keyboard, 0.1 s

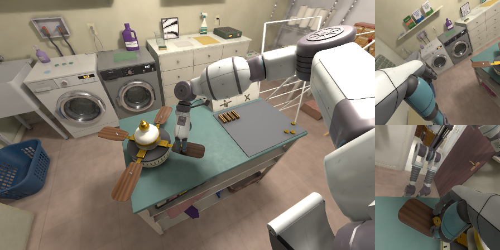R -20 562 410, -2 100 0, -25 -1 -97, 30, tips 22 33 153, 34 83 154, 9 83 155. L -592 127 59, 0 100 0, 42 0 -91, 119, tips 21 14 152, 30 -130 154, 6 -130 154. Base. Head -25 46. Camera 685, 0 72 69, 100 0 0

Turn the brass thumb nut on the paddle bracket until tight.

R> s1 q11 x1
